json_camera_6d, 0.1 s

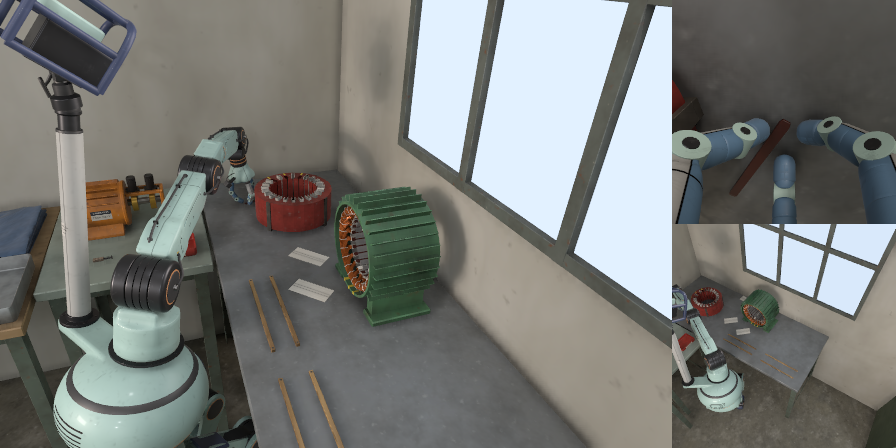R -336 -94 1751, 8 82 57, -62 -41 67, 26, tips 0 -21 147, 17 10 146, -18 11 147. Base. Camera 810, 2 -87 -50
{"arm": {"position": [-0.336, -0.094, 1.751], "rotation": [-0.780, 0.410, -0.473, -0.621, -0.407, 0.670], "gripper": 0.026, "thumb": [0.000, -0.021, 0.147], "index": [0.017, 0.010, 0.146], "middle": [-0.018, 0.011, 0.147]}, "base": [0.000, 0.000, 0.000]}

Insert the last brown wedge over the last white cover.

{"arm": {"position": [-0.335, -0.091, 1.753], "rotation": [-0.779, 0.412, -0.473, -0.621, -0.404, 0.671], "gripper": 0.021, "thumb": [0.000, -0.016, 0.147], "index": [0.015, 0.008, 0.147], "middle": [-0.013, 0.008, 0.146]}, "base": [0.000, 0.000, 0.000]}
